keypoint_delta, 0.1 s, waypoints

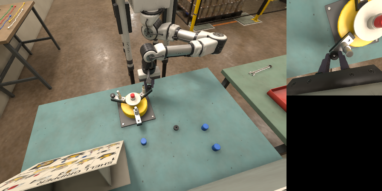R 5 572 485, 0 100 0, -98 0 -20, 27. Base. Camera 679, -4 81 59, 100 5 0

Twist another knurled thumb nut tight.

R499500500473500482531500522 B500500500
